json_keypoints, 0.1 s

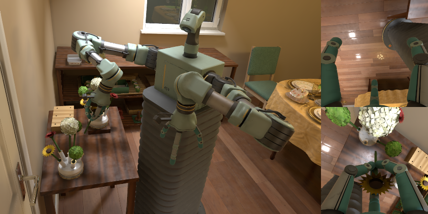R 432 -180 276, 32 -17 -93, -43 -90 2, 3, tips 0 -6 146, 10 5 145, -10 5 146. L 355 282 378, 0 0 -100, 0 -100 0, 142, tips 0 82 147, 71 -41 147, -71 -41 147. Base. Camera 929 727 940, -62 -60 -50, -73 67 10
{"right": {"points": [393.9, -159.0, 388.0, 437.2, -169.4, 276.0, 427.4, -190.1, 276.5], "thumb": [0.0, -6.4, 145.9], "index": [9.6, 4.7, 145.0], "middle": [-10.0, 5.0, 145.7]}, "left": {"points": [354.9, 282.4, 497.6, 354.7, 201.1, 377.7, 354.6, 363.2, 377.4], "thumb": [0.0, 82.0, 146.6], "index": [71.1, -41.1, 146.5], "middle": [-71.1, -41.0, 146.5]}, "base": [0.0, 0.0, 0.000]}

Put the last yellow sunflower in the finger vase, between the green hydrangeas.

{"right": {"points": [409.2, -128.8, 340.2, 455.2, -140.2, 229.5, 447.3, -158.5, 229.9], "thumb": [0.0, -0.9, 142.9], "index": [3.6, 1.2, 142.0], "middle": [-3.5, 1.0, 141.7]}, "left": {"points": [354.9, 282.4, 497.6, 354.7, 201.0, 377.9, 354.5, 363.1, 377.4]}, "base": [0.2, -0.1, 0.000]}
